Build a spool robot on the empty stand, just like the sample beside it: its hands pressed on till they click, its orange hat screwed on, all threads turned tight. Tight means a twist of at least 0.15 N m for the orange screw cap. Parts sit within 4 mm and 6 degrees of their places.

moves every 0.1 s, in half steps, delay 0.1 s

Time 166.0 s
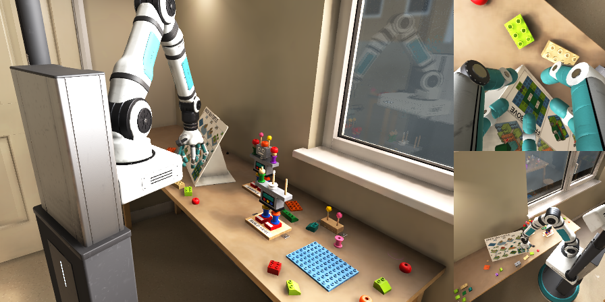C521 R463625552500600501475499597056t500464646i534489646m521529646r479529646l466489646e449477495

R471516526502498501500
R487506508
hold
hold
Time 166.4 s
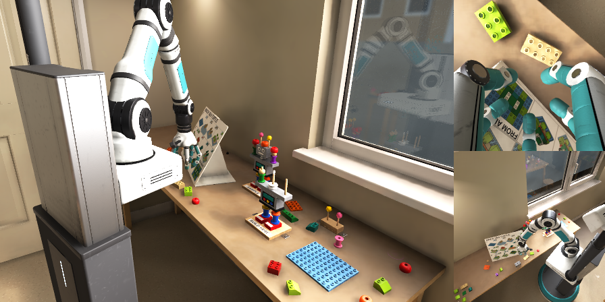C521 R457628557500600501474499596056t500464646i534489646m521529646r479529646l466489646e446481501

R501498498
hold
R501498498
hold
R502498497
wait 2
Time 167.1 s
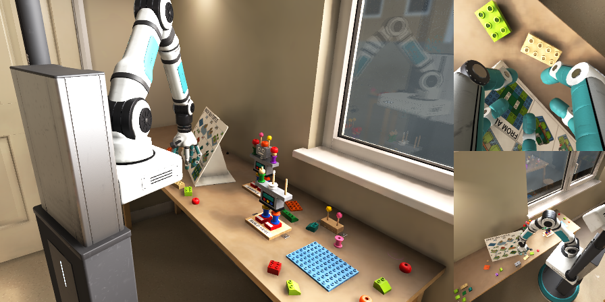C521 R457628557499600501474498596056t500464646i534489646m521529646r479529646l466489646e446481501

hold
B501503500
B503512500
B507525500
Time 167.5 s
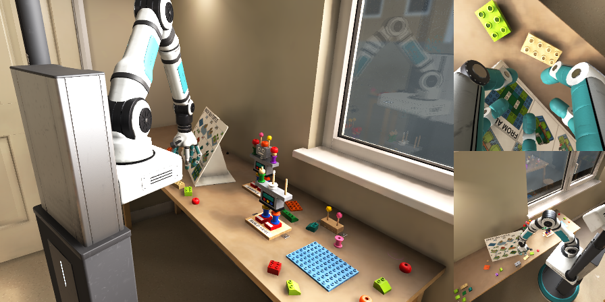C521 R457628558499600502474498596056t500464646i534489646m521529646r479529646l466489646e446481501

B510538501
B513549501
B515555501
B516558501
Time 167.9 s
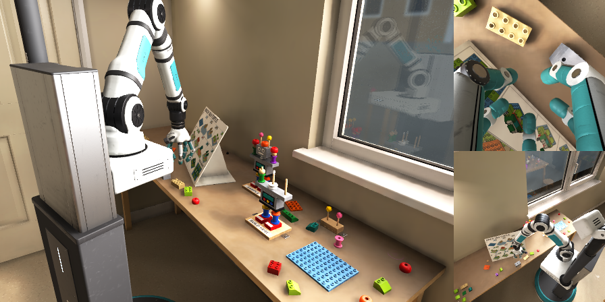C521 R446628573499600502473498596056t500464646i534489646m521529646r479529646l466489646e437481514

B516558501
B515555501
B513548501
B511539500
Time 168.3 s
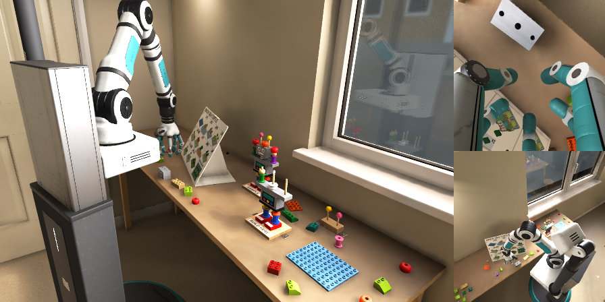C521 R431629595500600501473499596056t500464646i534489646m521529646r479529646l466489646e422481536

B508528500
B504515500
hold
hold
